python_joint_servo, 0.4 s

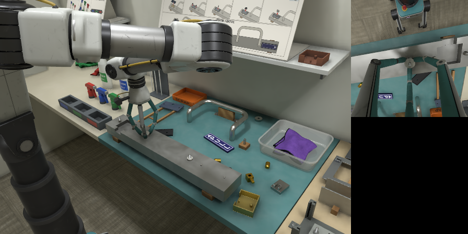R joints 78 38 -112 128 63 -74 48, 394 -73 77, 0 0 -100, 67 74 0, 25, tips 0 -18 199, 16 10 199, -17 11 199. Torso joints 453. Base. Camera -151 -769 672, 61 59 -52, 66 -75 -8
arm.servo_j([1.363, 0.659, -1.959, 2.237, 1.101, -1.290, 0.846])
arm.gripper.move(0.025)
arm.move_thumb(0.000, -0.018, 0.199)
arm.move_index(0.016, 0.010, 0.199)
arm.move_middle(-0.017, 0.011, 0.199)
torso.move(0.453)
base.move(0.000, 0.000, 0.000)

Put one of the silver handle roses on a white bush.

arm.servo_j([1.362, 0.659, -1.959, 2.236, 1.101, -1.290, 0.844])
arm.gripper.move(0.024)
arm.move_thumb(0.000, -0.019, 0.199)
arm.move_middle(-0.018, 0.010, 0.199)
